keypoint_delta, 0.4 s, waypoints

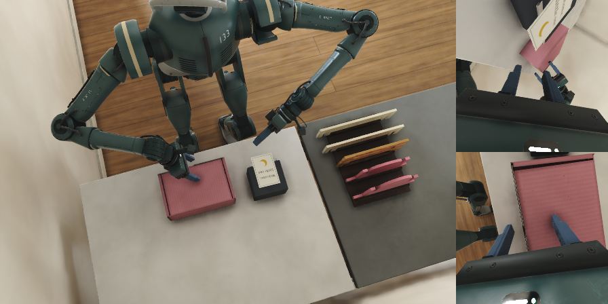R -122 1292 368, 50 87 -6, 27 -22 -94, 72. L 104 1272 465, -70 48 -53, -19 -84 -51, 40. Base. Camera 1381, 0 95 32, 100 0 0

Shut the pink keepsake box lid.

R501508498499499500497504508 L513534510513466476490470474 B500500500
